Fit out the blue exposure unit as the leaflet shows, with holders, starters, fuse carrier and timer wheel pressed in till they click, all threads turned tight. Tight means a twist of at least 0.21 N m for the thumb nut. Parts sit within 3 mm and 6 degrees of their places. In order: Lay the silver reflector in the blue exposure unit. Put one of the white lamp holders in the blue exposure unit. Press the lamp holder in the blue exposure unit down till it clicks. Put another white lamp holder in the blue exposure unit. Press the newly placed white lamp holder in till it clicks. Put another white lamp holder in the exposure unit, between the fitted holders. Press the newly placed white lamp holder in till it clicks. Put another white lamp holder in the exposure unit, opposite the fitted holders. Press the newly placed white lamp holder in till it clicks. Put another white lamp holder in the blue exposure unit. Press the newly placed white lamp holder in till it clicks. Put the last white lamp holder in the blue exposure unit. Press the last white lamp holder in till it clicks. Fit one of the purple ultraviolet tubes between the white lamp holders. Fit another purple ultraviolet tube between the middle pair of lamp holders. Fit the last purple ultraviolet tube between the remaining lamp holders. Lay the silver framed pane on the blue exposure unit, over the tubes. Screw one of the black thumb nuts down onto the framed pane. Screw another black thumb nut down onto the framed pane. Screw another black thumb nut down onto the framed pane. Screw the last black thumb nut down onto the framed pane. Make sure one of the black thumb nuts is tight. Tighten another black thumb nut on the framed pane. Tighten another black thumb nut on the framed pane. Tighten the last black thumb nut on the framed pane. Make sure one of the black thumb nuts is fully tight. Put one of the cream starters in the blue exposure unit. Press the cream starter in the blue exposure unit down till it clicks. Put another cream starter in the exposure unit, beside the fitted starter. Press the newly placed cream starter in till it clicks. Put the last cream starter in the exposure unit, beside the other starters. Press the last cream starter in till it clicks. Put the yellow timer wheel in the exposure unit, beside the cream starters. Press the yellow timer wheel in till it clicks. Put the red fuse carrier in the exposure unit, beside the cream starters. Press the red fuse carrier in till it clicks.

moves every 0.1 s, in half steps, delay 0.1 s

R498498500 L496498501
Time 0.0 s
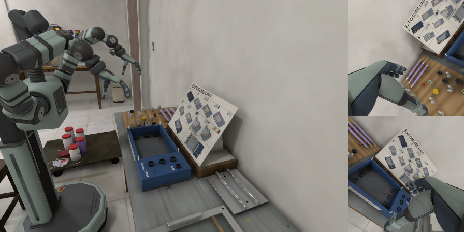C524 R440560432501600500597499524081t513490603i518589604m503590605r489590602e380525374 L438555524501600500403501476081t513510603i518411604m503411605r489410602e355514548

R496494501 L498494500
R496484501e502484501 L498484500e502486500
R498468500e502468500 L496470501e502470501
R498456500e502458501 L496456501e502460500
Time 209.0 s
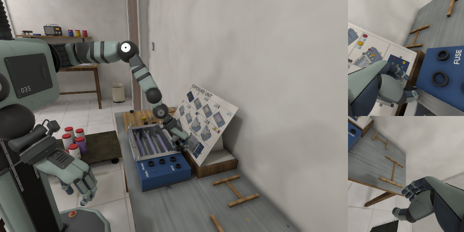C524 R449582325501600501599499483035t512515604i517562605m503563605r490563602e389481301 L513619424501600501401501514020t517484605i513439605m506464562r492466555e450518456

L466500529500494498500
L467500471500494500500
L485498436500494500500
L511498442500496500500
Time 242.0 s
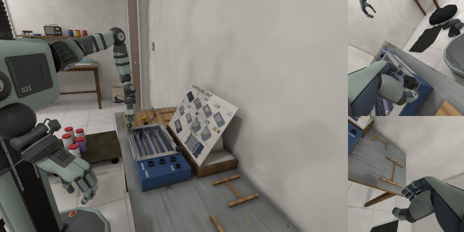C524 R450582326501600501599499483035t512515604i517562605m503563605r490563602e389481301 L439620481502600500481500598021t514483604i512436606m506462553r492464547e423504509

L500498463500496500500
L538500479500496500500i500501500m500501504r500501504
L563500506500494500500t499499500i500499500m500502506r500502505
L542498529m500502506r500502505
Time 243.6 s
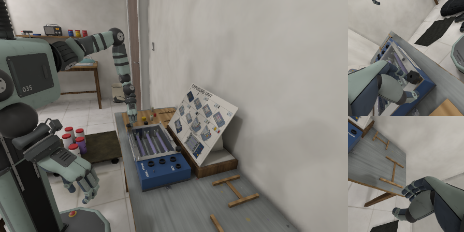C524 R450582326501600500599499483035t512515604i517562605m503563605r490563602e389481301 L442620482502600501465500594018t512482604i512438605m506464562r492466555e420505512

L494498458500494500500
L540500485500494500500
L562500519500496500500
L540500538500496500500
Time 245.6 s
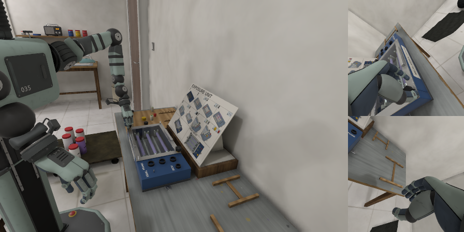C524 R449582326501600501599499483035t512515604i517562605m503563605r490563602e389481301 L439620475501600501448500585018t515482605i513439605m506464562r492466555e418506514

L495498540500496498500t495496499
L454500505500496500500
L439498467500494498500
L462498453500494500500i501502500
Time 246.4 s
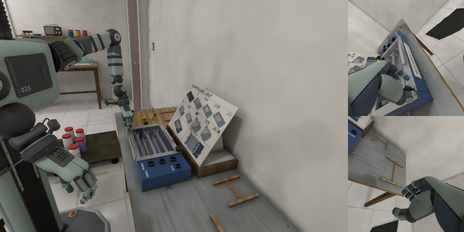C524 R449582326501600501599499483035t512515604i517562605m503563605r490563602e389481301 L440620475501600501441500581018t515482604i513440605m506464562r492466555e417507515

L491498539500496498500
L453498503500496500500i500499500
L442498464500496500500
L468500450500494500500i501502500e496512507
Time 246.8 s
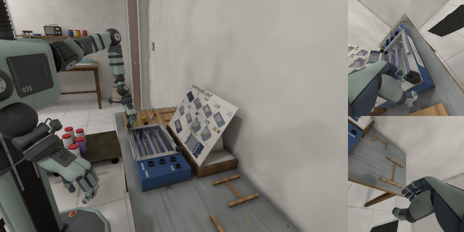C524 R450582326501600500599499483035t512515604i517562605m503563605r490563602e389481301 L440620482502600501438501578019t512482604i512438605m506464562r492466555e415506516

L507498461500494500500i501506500e499512504
L541498501500496500500i500502500
L552500537500496500500
L526500549500494500500
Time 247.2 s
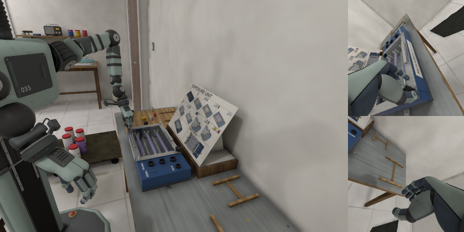C524 R449582326501600501599499483035t512515604i517562605m503563605r490563602e389481301 L440620476501600501435500576018t515483604i513440605m506464562r492466555e414508517

L488500538500494500500
L454500498500496500500
L443498460501496498500
L471498447500496500500i501502500
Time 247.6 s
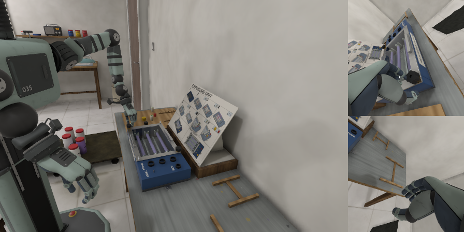C524 R450582326501600500599499483035t512515604i517562605m503563605r490563602e389481301 L440621482501600501432500573019t512482604i512438605m506464562r492466555e413507517

L510498463500496500500i502505500e499512504
L542498503500494500500i501502500
L551498542500494500500
L522498550500496500500
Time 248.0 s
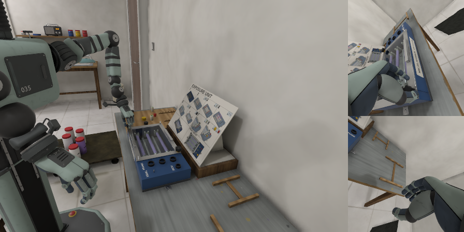C524 R449582326501600501599499483035t512515604i517562605m503563605r490563602e389481301 L440621476501600501429500570018t515483604i513440605m506464562r492466555e413509518

L486498536500496498500i499500500
L454500494500494500500
L447498457500494500500
L473498447500496500500
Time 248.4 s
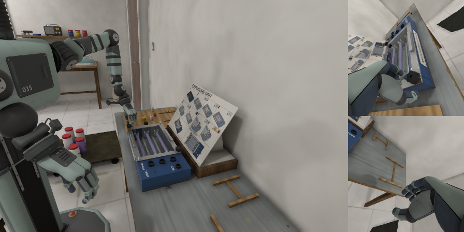C524 R450582326501600500599499483035t512515604i517562605m503563605r490563602e389481301 L440621482502600501426501567019t512482604i512438605m506464562r492466555e411507518

L514498464502496500500i502505499
L543500507500496500500i501502500e504500499
L547500544500496500500e500492498
L518498551500494500500
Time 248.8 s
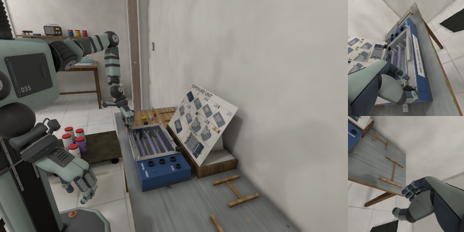C524 R449582326501600501599499483035t512515604i517562605m503563605r490563602e389481301 L440621476501600501424500565018t515483604i513440605m506464562r492466555e412509519

L485498540500494500500
L476500522
hold
hold
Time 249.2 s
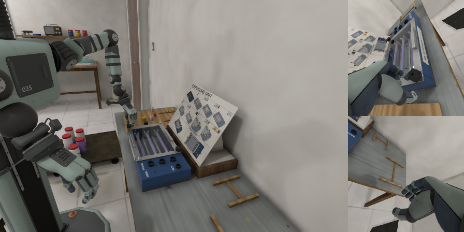C524 R450582326501600500599499483035t512515604i517562605m503563605r490563602e389481301 L441621484501600501421500562018t512482604i513440605m506464562r492466555e410507519

L498498499
L495498495
L475498471500498500500
L461500447500496500500
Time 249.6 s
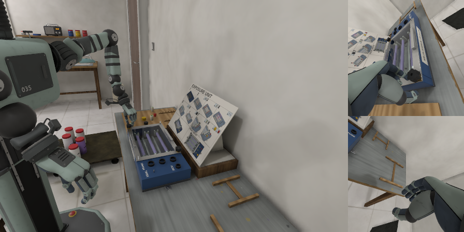C524 R450582326501600500599499483035t512515604i517562605m503563605r490563602e389481301 L440621484501600501421500562018t512482604i513440605m506464562r492466555e410507519

L481500443498496500500
L517498465500496500500
L539498509500496500500
L542498548500496500500e501486496
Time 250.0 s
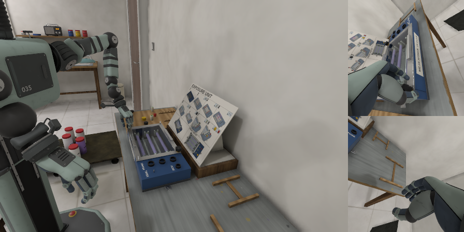C524 R449582326501600500599499483035t512515604i517562605m503563605r490563602e389481301 L438621474501600501419500559018t512482604i513439606m506464562r492466555e410511520

L512498553500494498500t498499500
L479500534500494498500t496496500
L456500488500496500500
L455498449500496500500
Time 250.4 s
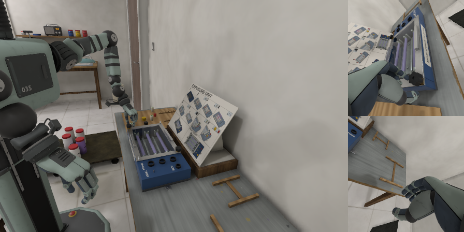C524 R450582326501600500599499483035t512515604i517562605m503563605r490563602e389481301 L441621483501600501417501556018t513482604i513440606m506464562r492466555e409508520

L483498444500496502500
L519498467502494500500
L540498511500494500500
L536500551500496500500e503482495
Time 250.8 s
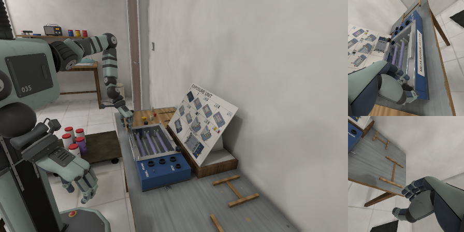C524 R449582326501600501599499483035t512515604i517562605m503563605r490563602e389481301 L439621474501600502415500552018t512482605i513439606m506464562r492466555e408512521

L509498555500496498500
L477498534500494498500t495496499
L458500485
L459498446500496500500t500499500
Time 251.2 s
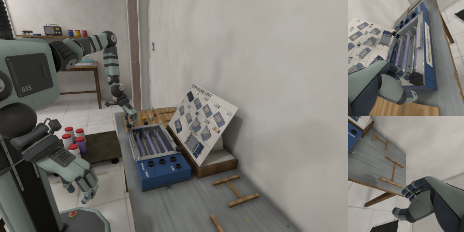C524 R450582326501600500599499483035t512515604i517562605m503563605r490563602e389481301 L441621483501600501413500549018t512482605i513440606m506464562r492466555e408509521

L486498442499494502500t501500500
L521498468500494500500
L539498516e501498498
L533500554500496500500e504478493
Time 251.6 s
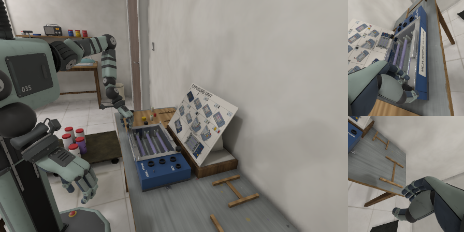C524 R449582326501600501599499483035t512515604i517562605m503563605r490563602e389481301 L439621474501600501411501545017t513482605i513439606m506464562r492466555e406514523

L504500554502494500500
L474500529500494500500t495496500
L459498483500496500500t498498500
L465498445502496500500
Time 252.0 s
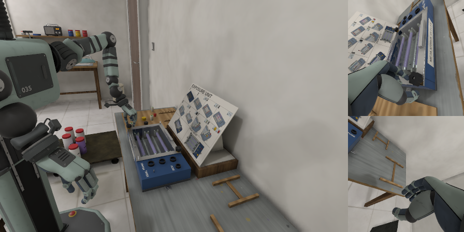C524 R450582326501600500599499483035t512515604i517562605m503563605r490563602e389481301 L440621483501600501409500542018t513482605i513440606m506464562r492466555e407510522

L491498443500496500500
L522498470500496500500e488524509
L537498518500494500500
L530498557500494500500
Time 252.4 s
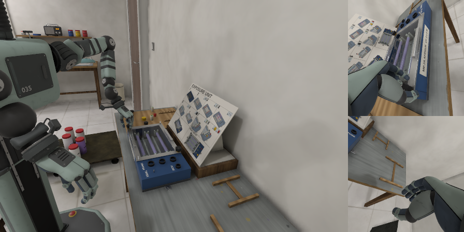C524 R449582326501600500599499483035t512515604i517562605m503563605r490563602e389481301 L439621474501600502408500539018t512482605i513439606m506464562r492466555e404516524

L500500555500496500500
L472500529500496498500t494496499
L459500481500494498500t499498500
L464498443
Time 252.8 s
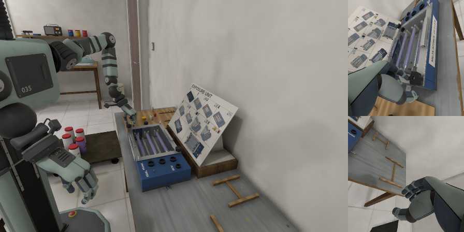C524 R450582326501600501599499483035t512515604i517562605m503563605r490563602e389481301 L440621483501600501406500535018t512482605i513440606m506464562r492466555e405511522

L476498448500498500500t501500500
L485498479500500502500
hold
hold
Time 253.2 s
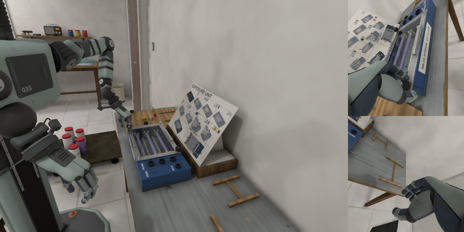C524 R449582326501600500599499483035t512515604i517562605m503563605r490563602e389481301 L435621475501600502405500533017t513482605i513439606m506464562r492466555e403516524

hold
hold
hold
L498500499
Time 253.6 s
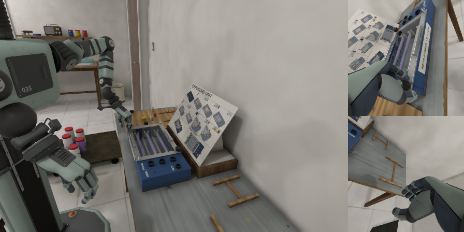C524 R450582326501600500599499483035t512515604i517562605m503563605r490563602e389481301 L435621475501600501406500533017t513482605i513440606m506464562r492466555e403516524

hold
hold
hold
L506468517500494500500t500503500i500497500
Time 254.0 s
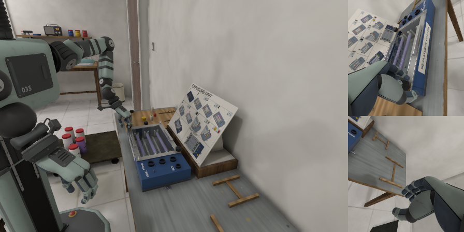C524 R449582326501600500599499483035t512515604i517562605m503563605r490563602e389481301 L435621475501600501406500533017t513482605i513440606m506464562r492466555e403517524

L515444538500490500500
L525466562502490500500e518430473
L532502577500490500500
L534522586500490500500
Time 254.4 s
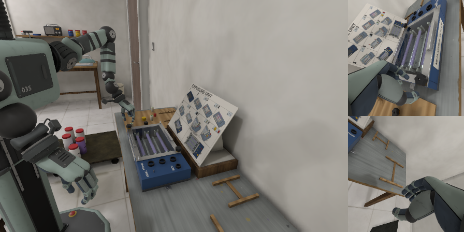C524 R450582326501600501599499483035t512515604i517562605m503563605r490563602e389481301 L440614485501600502404500527022t513484605i513437606m506464562r492466555e407504519

L535528588500488500500
L536530584500488498500
L536532584500490498500
L535532582500490500500
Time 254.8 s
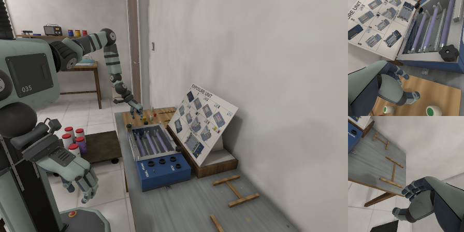C524 R450582326501600500599499483035t512515604i517562605m503563605r490563602e389481301 L448621505501600501402501519022t513485605i513437606m506464562r492466555e407506520

L535530580502490500500e480546519
L530534569502490500500
L523534556502492500500
L509520531
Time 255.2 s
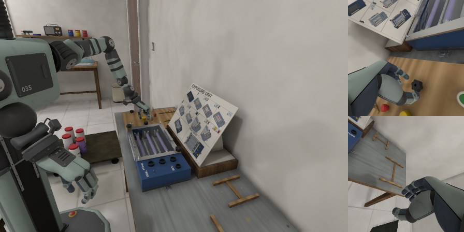C524 R450582326501600500599499483035t512515604i517562605m503563605r490563602e389481301 L456629521501600501401501511022t513485605i513437606m506464562r492466555e403516524

L502504508
L500498498
hold
L497498497
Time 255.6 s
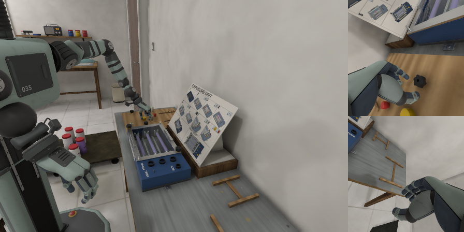C524 R450582326501600500599499483035t512515604i517562605m503563605r490563602e389481301 L457631524501600502401501511022t513485605i513437606m506464562r492466555e401520526

L499506488
L503516479
L502522481
L500520490
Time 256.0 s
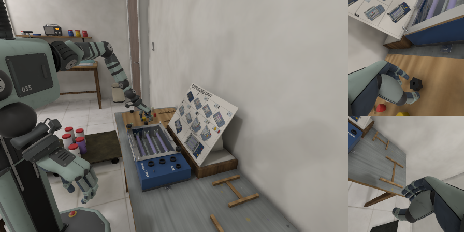C524 R450582326501600500599499483035t512515604i517562605m503563605r490563602e389481301 L458633521501600502401501511022t513485605i513437606m506464562r492466555e399523526

L499512496
hold
hold
hold
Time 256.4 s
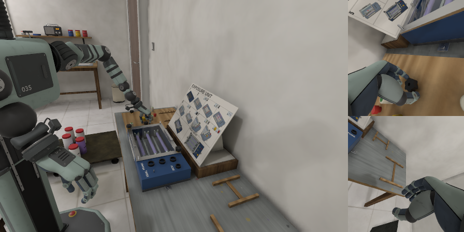C524 R449582326501600500599499483035t512515604i517562605m503563605r490563602e389481301 L458636521501600502401500510022t513485605i513437606m506464562r492466555e395529527

L498496499
Lt500497500i500502500
L496500499t500494500i500505500
Li500505500
Lt500495500i500506500
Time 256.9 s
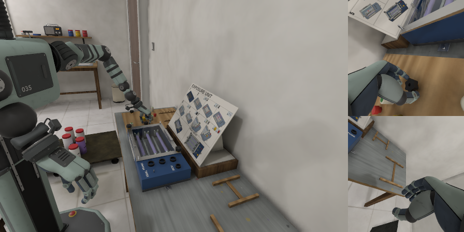C524 R450582326501600500599499483035t512515604i517562605m503563605r490563602e389481301 L458636520501600502401500510019t513482605i513438606m506464562r492466555e395529527

Lt500495500i500506500
Lt500496500i500506500
Lt500498499i500503499
Lt500491497i501509497m500500499r500500499
Lt501485495i502515495m500500497r500500497
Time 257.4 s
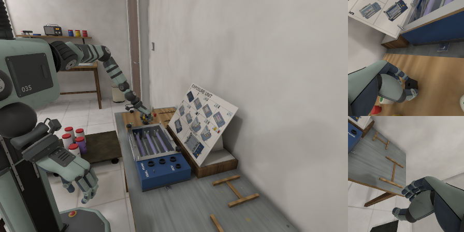C524 R450582326501600500599499483035t512515604i517562605m503563605r490563602e389481301 L458636521501600502401500510012t513478605i513444606m506464562r492466555e395529527

Lt501483495i502517495
Lt502483495m500500497
L498492499m500500497r500500498
L498482499i503516494r500500498
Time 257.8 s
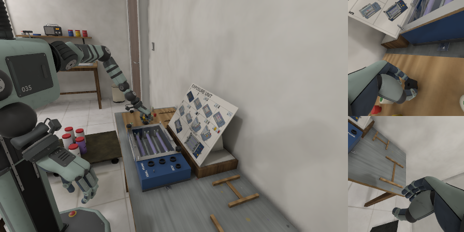C524 R450582326501600500599499483035t512515604i517562605m503563605r490563602e389481301 L458636521501600502401500510010t513477604i512445605m506464559r492466553e395529527

L498468499m500500497r500500498
L498456499
L498468499m500500497r500500498
L496488499
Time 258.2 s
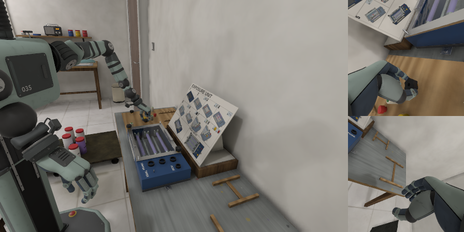C524 R450582326501600500599499483035t512515604i517562605m503563605r490563602e389481301 L458630521501600502401501511010t513477604i513445605m506464556r492466551e402520525

hold
Lm500499499r500499498
L503494495
L526478471
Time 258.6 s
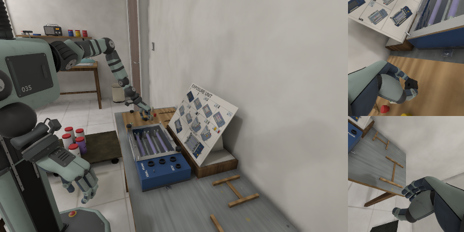C524 R449582326501600500599499483035t512515604i517562605m503563605r490563602e389481301 L458629521501600502401501511010t513477604i513445605m506463554r492466549e403518525

L551462447498500500500
L561454437m500499499r500499499
L563452434e524482486
L563452434
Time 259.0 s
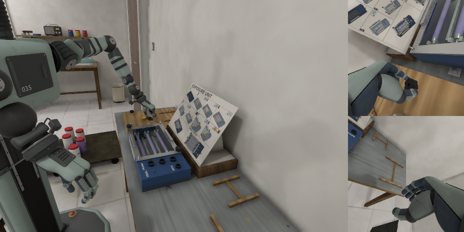C524 R450582326501600500599499483035t512515604i517562605m503563605r490563602e389481301 L467622511501600501401501510011t513477604i513445605m506462553r492465547e407514522

L560456439
L551472447
L540488460
L521496477
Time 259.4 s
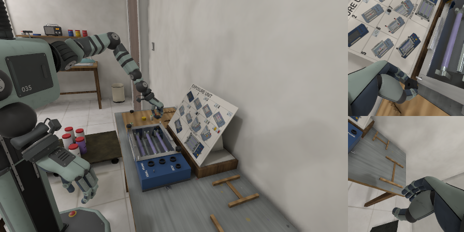C524 R449582326501600500599499483035t512515604i517562605m503563605r490563602e389481301 L481614498501600501401501510011t513477604i513445605m506462552r492464547e415510517

hold
hold
L496496501
hold
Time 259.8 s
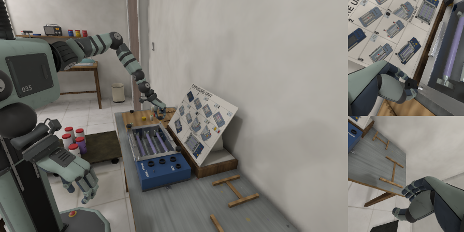C524 R450582326501600500599499483035t512515604i517562605m503563605r490563602e389481301 L484614495501600501401501510011t513477604i513445605m506462552r492464547e418510515

L498502499
L496506499
L496508501
L496508501
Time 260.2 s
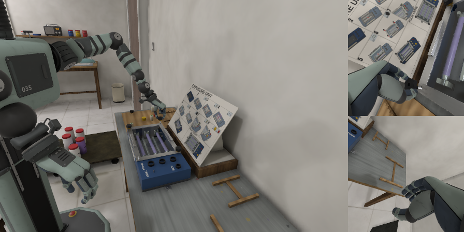C524 R450582326501600501599499483035t512515604i517562605m503563605r490563602e389481301 L484614495501600501401501510011t513477604i513445605m506462552r492464547e418510515

L498506499
L498506499
hold
hold
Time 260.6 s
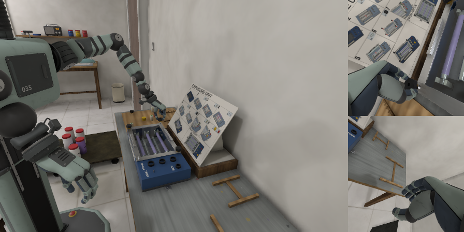C524 R449582326501600500599499483035t512515604i517562605m503563605r490563602e389481301 L484616495501600501401501510011t513477604i513445605m506462552r492464547e419512515

hold
L496498499
hold
L496498499
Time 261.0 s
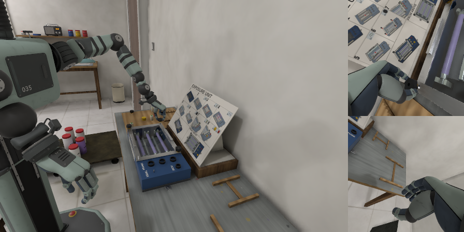C524 R450582326501600500599499483035t512515604i517562605m503563605r490563602e389481301 L484617495501600501401501510011t513477604i513445605m506462552r492464547e419512515

hold
hold
L496504499
L496508499
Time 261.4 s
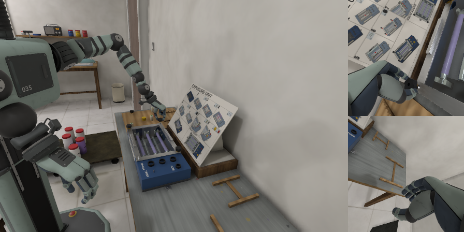C524 R450582326501600500599499483035t512515604i517562605m503563605r490563602e389481301 L484617495501600501401501510011t513477604i513445605m506462552r492464547e419512515

L496512499
L496510499500508500500
L496506499500546500500
L496502499500586500500
